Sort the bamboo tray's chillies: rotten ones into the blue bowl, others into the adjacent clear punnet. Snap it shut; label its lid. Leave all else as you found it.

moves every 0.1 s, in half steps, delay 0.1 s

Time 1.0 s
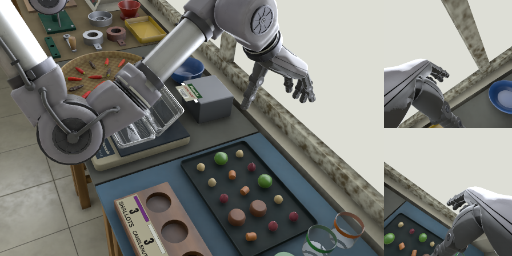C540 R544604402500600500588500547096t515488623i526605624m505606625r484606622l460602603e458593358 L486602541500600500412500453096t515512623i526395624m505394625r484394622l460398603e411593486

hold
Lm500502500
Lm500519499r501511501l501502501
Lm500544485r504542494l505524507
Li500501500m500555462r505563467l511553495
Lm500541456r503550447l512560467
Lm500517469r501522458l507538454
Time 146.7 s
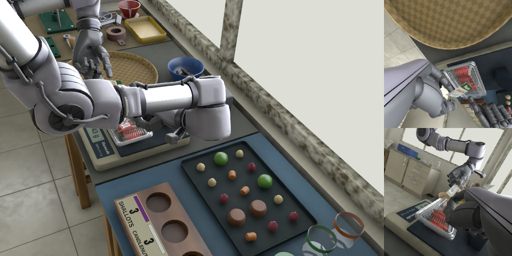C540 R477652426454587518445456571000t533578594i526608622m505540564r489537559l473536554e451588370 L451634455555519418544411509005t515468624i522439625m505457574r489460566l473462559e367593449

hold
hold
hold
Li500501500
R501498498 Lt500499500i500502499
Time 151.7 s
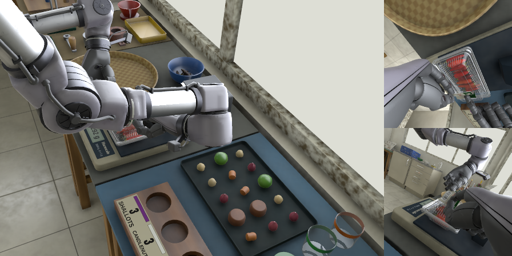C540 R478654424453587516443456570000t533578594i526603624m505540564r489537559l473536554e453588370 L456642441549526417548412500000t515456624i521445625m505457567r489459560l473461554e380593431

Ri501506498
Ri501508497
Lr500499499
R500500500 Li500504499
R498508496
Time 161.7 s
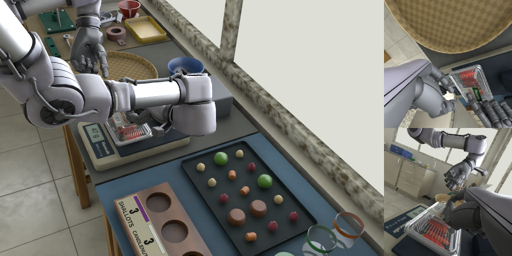C540 R470653434451585520450454573000t533577595i526610622m505540564r489537559l473536554e447588374 L448635456549526417548412500004t515467624i522439625m505456574r489460566l473462560e369594448

R506480487501504496500 L492484514t500507500i500494500
R512462472501510491500 L484470526t500510500i501491500
R520454451504514488500 L476460537t500511500i501489500
R527452431503516485500 L472454544t500511500i501489500
R531456417501518484500 L468454549t500511500i501489500
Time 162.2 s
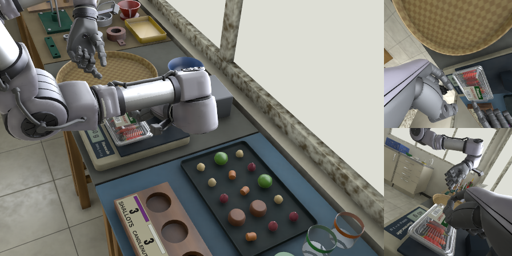C540 R473646428458588524451456576000t533578594i526610622m505540564r489537559l473536554e440591367 L445629461549526417548412500018t515477624i523430625m505456574r489460566l473462560e364593456

R533460408504520483500 L464454551t500511500i501490500
R532462405504520483500 L463456550
R531462407504520483500 L467456548
R526468425503516485500 L470462543
R520476443502512490500 L476470534
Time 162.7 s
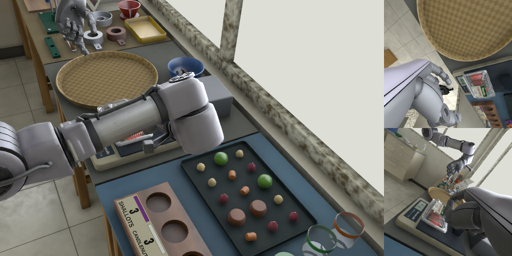C540 R483634403479592533460462583000t533578594i526610622m505540564r489537559l473536554e435592331 L435616476549527417548412500039t515491624i524417625m505456574r489460566l473462560e346578485

R513486468502506494500 L485482521
L495494507
hold
hold
hold
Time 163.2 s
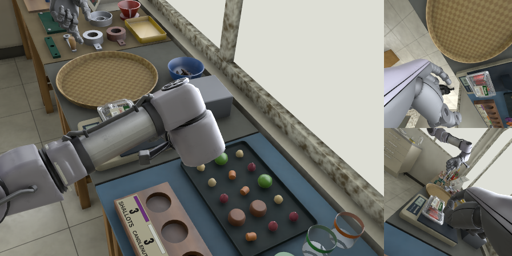C540 R486632397484593534461462584000t533578594i526610622m505540564r489537559l473536554e435590324 L432612479549526417548412500039t515491624i524417625m505456574r489460566l473462560e342573491

hold
hold
L500502503
hold
hold
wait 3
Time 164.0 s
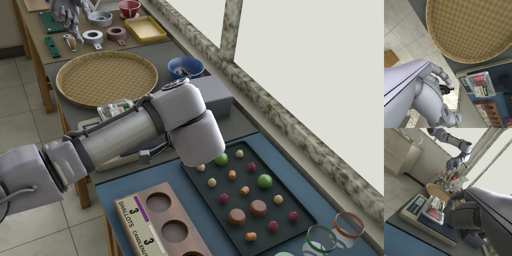C540 R486632397484593534461462584000t533578594i526610622m505540564r489537559l473536554e435590324 L432613480549526417548412500039t515491624i524417625m505456574r489460566l473462560e343573491

hold
hold
hold
hold
hold
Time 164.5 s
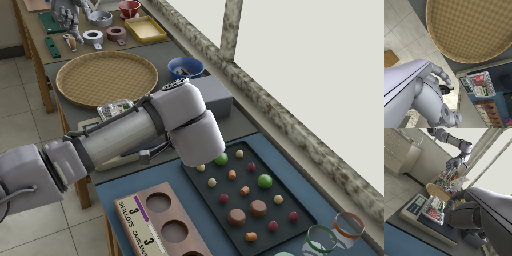C540 R486632397484593534461462584000t533578594i526610622m505540564r489537559l473536554e435590324 L432613480549526417548412500039t515491624i524417625m505456574r489460566l473462560e343573491

done
